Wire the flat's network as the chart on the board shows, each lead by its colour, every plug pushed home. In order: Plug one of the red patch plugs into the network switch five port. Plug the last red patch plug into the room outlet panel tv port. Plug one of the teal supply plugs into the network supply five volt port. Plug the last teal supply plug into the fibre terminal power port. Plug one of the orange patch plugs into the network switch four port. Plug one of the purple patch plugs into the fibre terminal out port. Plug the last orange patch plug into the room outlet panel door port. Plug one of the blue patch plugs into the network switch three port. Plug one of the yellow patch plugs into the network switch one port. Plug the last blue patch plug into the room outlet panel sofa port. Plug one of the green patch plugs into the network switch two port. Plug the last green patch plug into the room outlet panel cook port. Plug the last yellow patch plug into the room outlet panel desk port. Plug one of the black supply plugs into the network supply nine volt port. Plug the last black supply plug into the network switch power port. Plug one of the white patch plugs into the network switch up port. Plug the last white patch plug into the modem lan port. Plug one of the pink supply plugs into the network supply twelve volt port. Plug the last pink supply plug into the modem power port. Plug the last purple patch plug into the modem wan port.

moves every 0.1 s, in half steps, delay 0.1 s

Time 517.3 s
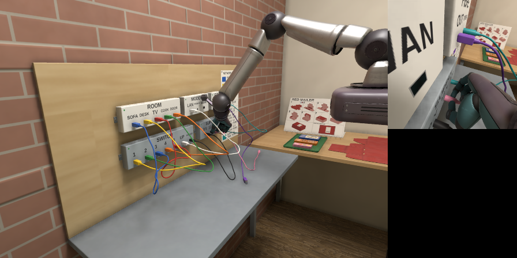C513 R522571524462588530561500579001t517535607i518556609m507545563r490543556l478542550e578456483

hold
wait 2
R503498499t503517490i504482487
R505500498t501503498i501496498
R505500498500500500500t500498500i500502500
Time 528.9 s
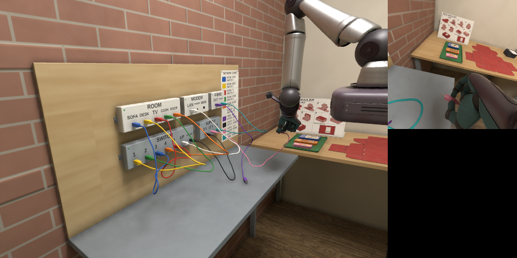C513 R597568507475593528575500566001t518534607i519555609m507545563r490543556l478542551e600434484

R424422410500476500500t503524484i506477480
R418424416500476500500t504526482i507475477
R411426422500478500500e500438422
R401426430
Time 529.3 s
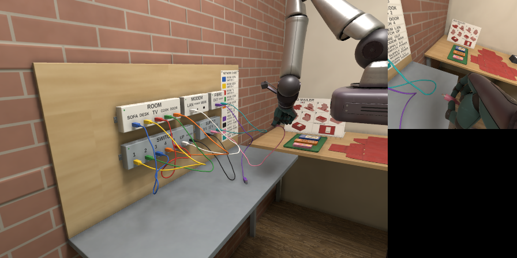C513 R585556493472593524566500575001t518535606i519555609m507545563r490543556l478542551e598423470

R391426436
R380428444499496502500
R375430451
R368438465
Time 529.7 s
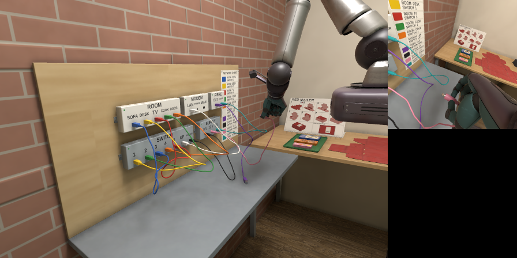C513 R567545484471593523562500578000t518535606i519555609m507545563r490543556l478542551e598417461

R365446481
R362460505
R364472523
R374486541
